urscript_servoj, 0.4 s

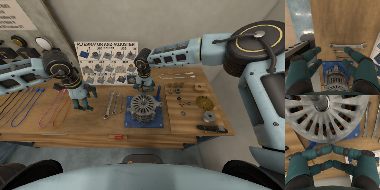R joints 109 7 -123 83 -70 64 169, 500 -10 109, 8 -2 -100, 22 98 0, 0, tips 19 -8 108, 19 8 108, -19 5 107, -19 -5 107. L joints 108 73 -108 128 -86 86 54, 380 259 163, 0 0 -100, 100 0 0, 55, tips 19 35 132, 19 -36 131, -19 -35 131, -19 35 131. Torso joints 740. Base. Head 0 54. Camera 127 0 578, 58 0 -82, 0 -100 0
servoj([1.8984, 0.1267, -2.1382, 1.4406, -1.2273, 1.1104, 2.9497]) # right
rq_move(254) # right
set_thumb([0.019, -0.008, 0.108]) # right
set_index([0.019, 0.008, 0.108]) # right
set_middle([-0.019, 0.005, 0.107]) # right
set_ring([-0.019, -0.005, 0.107]) # right
servoj([1.8881, 1.2661, -1.8792, 2.2327, -1.5057, 1.5054, 0.9464]) # left
rq_move(130) # left
set_thumb([0.019, 0.035, 0.132]) # left
set_index([0.019, -0.036, 0.131]) # left
set_middle([-0.019, -0.035, 0.131]) # left
set_ring([-0.019, 0.035, 0.131]) # left
set_torso([0.740])
set_base([0.000, 0.000, 0.0000])
set_head([0.0015, 0.9498])

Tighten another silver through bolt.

servoj([2.0099, 0.0428, -2.2966, 1.4489, -1.0580, 0.9952, 3.0037]) # right
rq_move(255) # right
set_thumb([0.019, 0.002, 0.101]) # right
set_index([0.019, -0.006, 0.098]) # right
set_middle([-0.019, -0.007, 0.097]) # right
set_ring([-0.019, 0.007, 0.097]) # right
set_thumb([0.019, 0.036, 0.131]) # left
set_index([0.019, -0.035, 0.131]) # left
set_ring([-0.019, 0.034, 0.131]) # left
set_base([0.000, 0.000, 0.0003])
set_head([-0.0001, 0.9497])
